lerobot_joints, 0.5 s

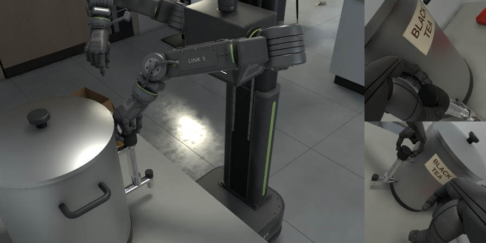R joints 119 51 -95 115 99 -65 26, 474 -106 343, 0 0 -100, 75 66 0, 21, tips 13 16 105, 13 63 105, 6 36 62, -8 34 56, -18 32 50. L joints 128 38 -124 105 87 -49 53, 558 119 268, -1 0 -100, -96 29 1, 35, tips 17 -15 105, 21 -63 105, 5 -63 106, -9 -36 47, -18 -35 43. Torso joints 683. Base. Camera 957 815 875, -52 -62 -59, -74 67 -4
{"right_j1.pos": 119.1, "right_j2.pos": 50.6, "right_j3.pos": -94.7, "right_j4.pos": 114.7, "right_j5.pos": 98.5, "right_j6.pos": -64.5, "right_j7.pos": 26.1, "right_grip.pos": 27, "right_thumb_x.pos": 12.6, "right_thumb_y.pos": 15.7, "right_thumb_z.pos": 104.8, "right_index_x.pos": 13.0, "right_index_y.pos": 63.1, "right_index_z.pos": 105.1, "right_middle_x.pos": 5.6, "right_middle_y.pos": 36.4, "right_middle_z.pos": 62.1, "right_ring_x.pos": -8.2, "right_ring_y.pos": 33.9, "right_ring_z.pos": 55.6, "right_little_x.pos": -17.9, "right_little_y.pos": 32.3, "right_little_z.pos": 50.2, "left_j1.pos": 127.6, "left_j2.pos": 37.6, "left_j3.pos": -123.6, "left_j4.pos": 105.5, "left_j5.pos": 86.9, "left_j6.pos": -49.3, "left_j7.pos": 53.1, "left_grip.pos": 44, "left_thumb_x.pos": 17.0, "left_thumb_y.pos": -15.4, "left_thumb_z.pos": 104.6, "left_index_x.pos": 21.0, "left_index_y.pos": -63.1, "left_index_z.pos": 105.4, "left_middle_x.pos": 4.9, "left_middle_y.pos": -63.4, "left_middle_z.pos": 105.7, "left_ring_x.pos": -8.6, "left_ring_y.pos": -35.7, "left_ring_z.pos": 47.2, "left_little_x.pos": -18.3, "left_little_y.pos": -34.9, "left_little_z.pos": 43.0, "t1.pos": 682.7, "forward.pos": 0.0, "left.pos": 0.0, "turn_left.pos": 0.0}

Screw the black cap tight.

{"right_j1.pos": 119.1, "right_j2.pos": 50.5, "right_j3.pos": -94.8, "right_j4.pos": 114.6, "right_j5.pos": 98.5, "right_j6.pos": -64.5, "right_j7.pos": 26.1, "right_grip.pos": 27, "right_thumb_x.pos": 12.6, "right_thumb_y.pos": 15.8, "right_thumb_z.pos": 104.8, "right_index_x.pos": 13.0, "right_index_y.pos": 62.4, "right_index_z.pos": 105.1, "right_middle_x.pos": 5.6, "right_middle_y.pos": 36.4, "right_middle_z.pos": 62.2, "right_ring_x.pos": -8.2, "right_ring_y.pos": 33.9, "right_ring_z.pos": 55.3, "right_little_x.pos": -17.6, "right_little_y.pos": 32.3, "right_little_z.pos": 49.8, "left_j1.pos": 129.7, "left_j2.pos": 30.7, "left_j3.pos": -125.4, "left_j4.pos": 105.9, "left_j5.pos": 81.0, "left_j6.pos": -61.1, "left_j7.pos": 83.5, "left_grip.pos": 18, "left_thumb_x.pos": 18.8, "left_thumb_y.pos": -54.0, "left_thumb_z.pos": 89.2, "left_index_x.pos": 18.1, "left_index_y.pos": -43.7, "left_index_z.pos": 100.7, "left_middle_x.pos": 4.6, "left_middle_y.pos": -44.3, "left_middle_z.pos": 98.8, "left_ring_x.pos": -8.5, "left_ring_y.pos": -33.9, "left_ring_z.pos": 51.0, "left_little_x.pos": -17.4, "left_little_y.pos": -33.6, "left_little_z.pos": 45.5, "t1.pos": 682.7, "forward.pos": 0.0, "left.pos": 0.0, "turn_left.pos": 0.0}
